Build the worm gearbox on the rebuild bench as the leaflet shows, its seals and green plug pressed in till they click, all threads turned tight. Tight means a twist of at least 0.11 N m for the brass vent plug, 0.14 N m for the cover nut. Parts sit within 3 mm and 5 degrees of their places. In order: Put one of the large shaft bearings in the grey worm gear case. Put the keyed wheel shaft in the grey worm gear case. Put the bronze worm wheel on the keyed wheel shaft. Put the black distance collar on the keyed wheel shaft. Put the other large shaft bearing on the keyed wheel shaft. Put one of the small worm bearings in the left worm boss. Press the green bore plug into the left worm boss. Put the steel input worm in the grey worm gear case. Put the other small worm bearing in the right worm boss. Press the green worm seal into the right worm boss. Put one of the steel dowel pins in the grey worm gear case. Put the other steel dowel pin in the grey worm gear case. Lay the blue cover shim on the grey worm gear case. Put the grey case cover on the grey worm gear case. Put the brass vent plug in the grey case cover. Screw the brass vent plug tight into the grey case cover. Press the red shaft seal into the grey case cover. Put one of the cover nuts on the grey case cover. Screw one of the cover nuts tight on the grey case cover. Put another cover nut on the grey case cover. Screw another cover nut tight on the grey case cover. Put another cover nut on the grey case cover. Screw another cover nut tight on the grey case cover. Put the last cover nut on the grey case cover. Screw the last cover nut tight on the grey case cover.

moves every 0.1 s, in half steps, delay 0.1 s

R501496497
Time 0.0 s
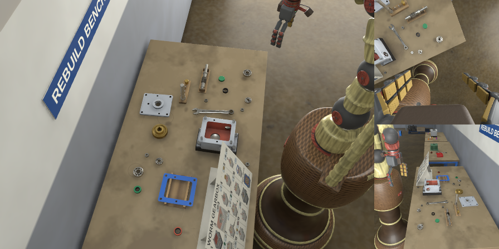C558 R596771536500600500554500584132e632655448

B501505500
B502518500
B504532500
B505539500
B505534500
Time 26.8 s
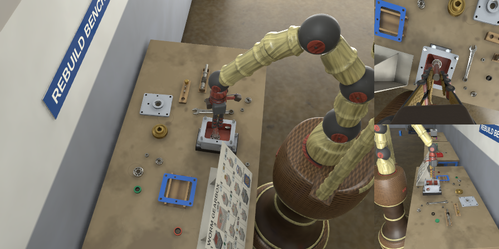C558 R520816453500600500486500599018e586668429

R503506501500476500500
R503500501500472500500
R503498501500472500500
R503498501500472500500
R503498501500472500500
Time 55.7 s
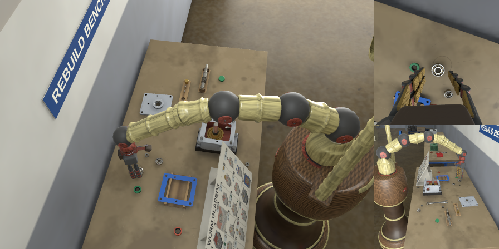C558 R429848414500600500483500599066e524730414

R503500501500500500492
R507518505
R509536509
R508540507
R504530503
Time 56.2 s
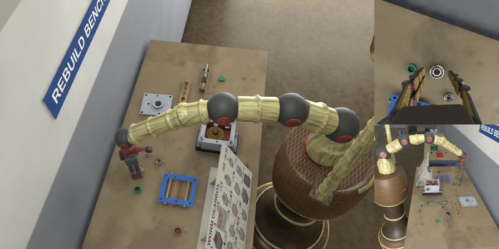C558 R429854416501600500483500599066e523733414

R504522500
R506522499
R504512500
hold
hold
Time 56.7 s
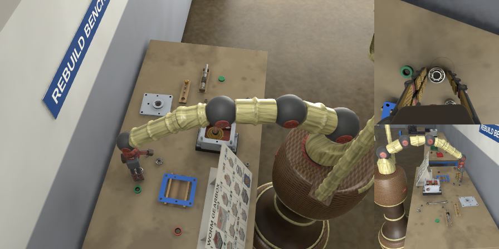C558 R429860416500600500483500599058e522738414

R503496501500500500460
R503496501500500500460
R504496500500500500460
hold
hold
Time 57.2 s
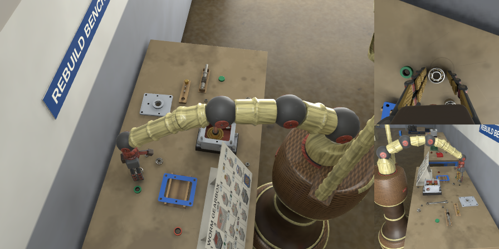C558 R429860416500600500483500599058e522738414

R504496500500500500460
R503496501500500500460
R503496501500500500490
R503496501501500502490
R504496500501500502490
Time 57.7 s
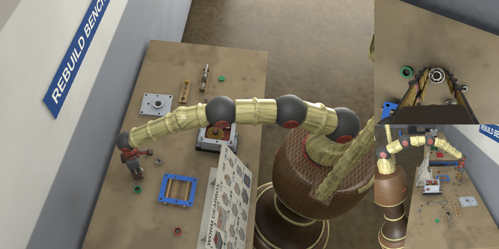C558 R429860416500600500483500599046e522738414

hold
hold
hold
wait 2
R511466504
R522432509500498500500
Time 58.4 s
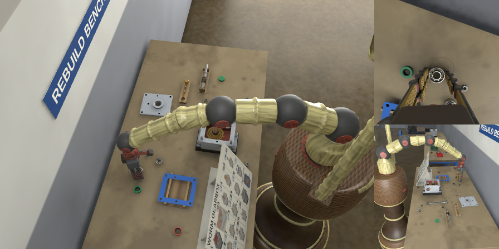C558 R430860416500600501483500599045e522737414

R547406521498496501500
R576406531499494498500
R592412536499494498500
R597418541501494497500
R599426542501494497500
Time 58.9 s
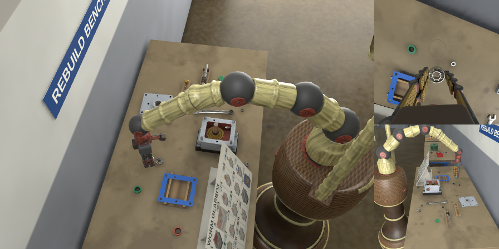C558 R446837423499600500479500598045e534711417

R599428542501494497500
R602430543501494497500
R605432543499492498500
R606434545499492498500
R606436545501494497500
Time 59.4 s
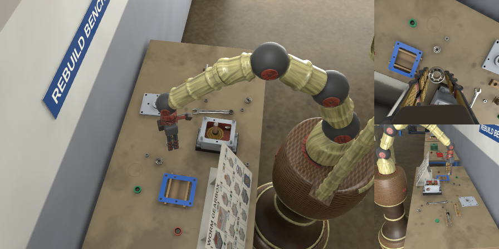C558 R473819434498600500472500596045e555686422

R608440546500494496500
R608444546501492497500
R611450547501492497500
R613460546501494497500
R606484545501496497500
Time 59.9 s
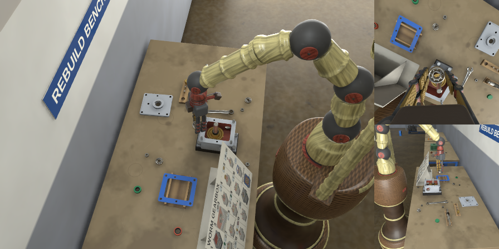C558 R502805446499600500466500594045e580669425

R592510541501496497500
R564536528501496497500
R532548515
R512534505
hold
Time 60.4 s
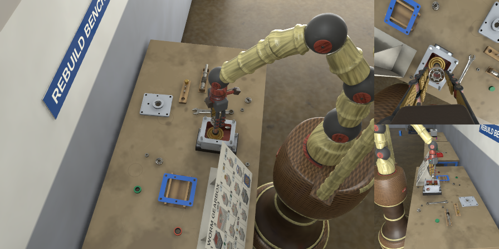C558 R520812453500600500463500593045e589666428

hold
hold
R505496502500498500500
hold
R501502502
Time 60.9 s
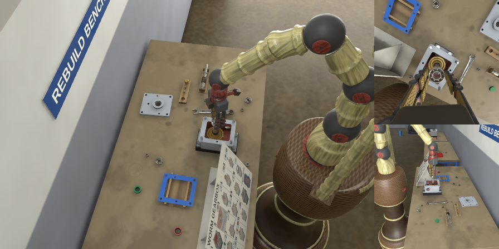C558 R520812453500600500463500593045e589666428

R501512502
R503516501500506500500
R504512500501518502500
R504504500499526503500
R504502500498528501500
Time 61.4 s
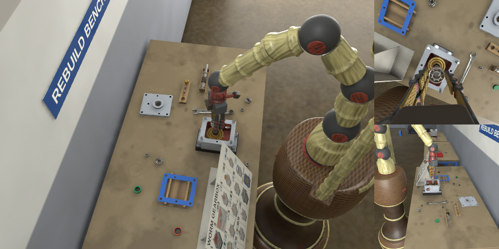C558 R520816453500600501471499596045e586668429

R504500500500528500500
R503500501500526500500
R503502501500526500500
R503504501500528500500
R504504500500522500500
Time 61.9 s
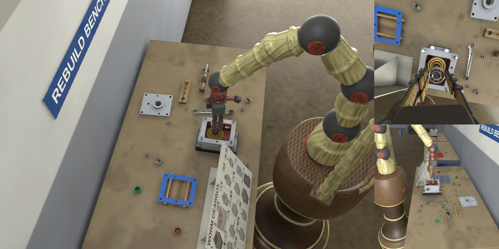C558 R520816453500600500496500600045e586668429

hold
hold
R504506500
R503510501499502498510
R503510501499502498507
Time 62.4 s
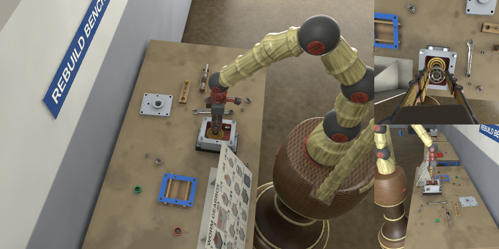C558 R520817453500600500503500600045e586668429

hold
hold
R504508500
hold
hold
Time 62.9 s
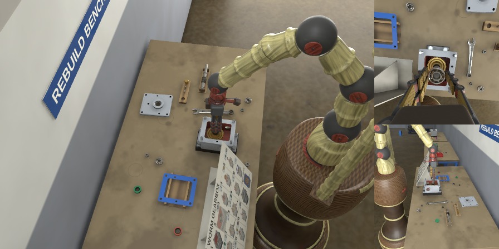C558 R519819453501600500504500600052e584669429

hold
R504490500
R503472501
R503456501
R504466503
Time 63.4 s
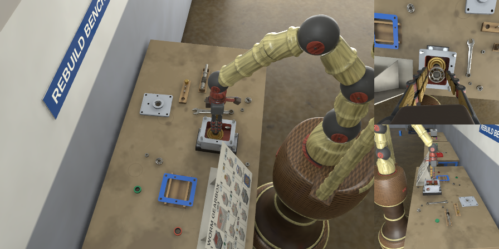C558 R519815453500600500504500600052e586668429

R503486501
Re488494506
R501498502500500500475
R503498501
hold
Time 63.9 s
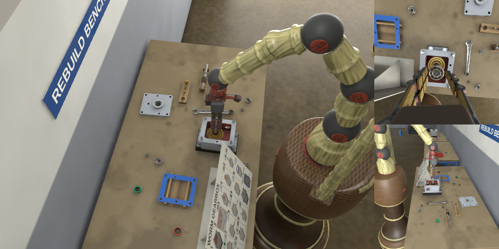C558 R519812454500600500504500600052e588666428

hold
hold
hold
hold
hold
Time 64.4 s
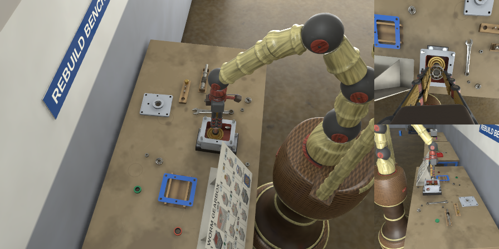C558 R520812453500600500504500600031e588666428

R503498501
R503510501
R503524501
R503532501
R503540501
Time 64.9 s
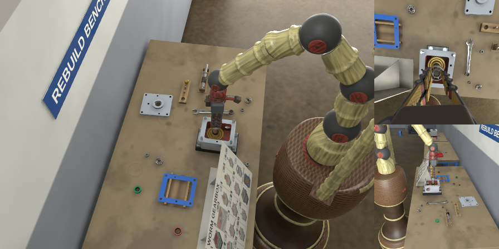C558 R519814453500600500504500600027e586667429

R503550501
R503554501
R503554501
R503550501
R504546500
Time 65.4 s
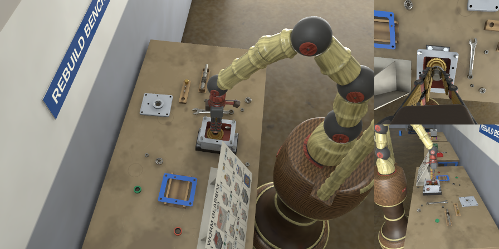C558 R519823453501600500504500600028e581671431

R504544500
R503542501
R503540501
R503530501
R503530501
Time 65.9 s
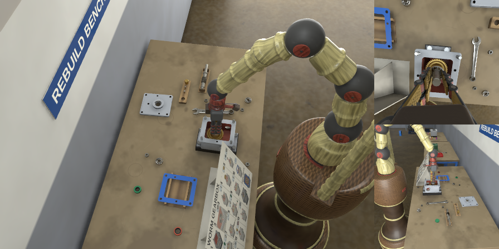C558 R520828453500600500504500600028e577674432

hold
hold
R503498501
R503464501
R503424501501498502500
R509398495500494500509
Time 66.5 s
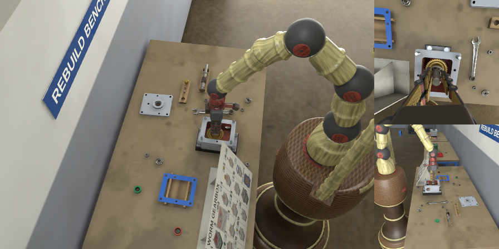C558 R519826454501600500504500600027e579673432

R507388479498482496500
R496390462497470490500
R484402437495460485500
R477416415493456481500
R476432400491452482500
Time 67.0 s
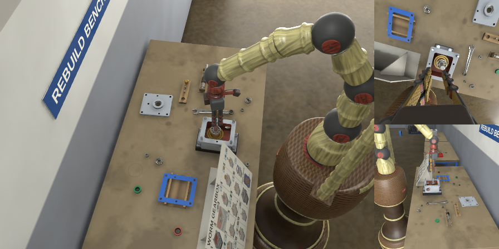C558 R518798445506600499483502599033e592662424

R477442393489450483500
R479452387487448482500
R477460384484446481500
R476466382479448481500
R475470380478448482500
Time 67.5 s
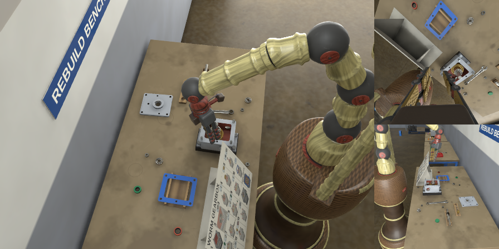C558 R511784416524597497442517580036e585663415

R479478378478450484500
R484484376477452485500
R494498377475454486500
R503514382475458486500
R518540403478464488500
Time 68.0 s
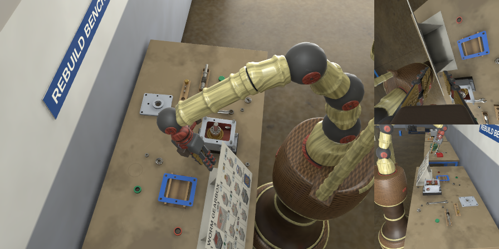C558 R505780384541591494418539541036e571670403

R533560432479470490500
R539564462486482494500
R535552485492492497500
R521528498
R509508500
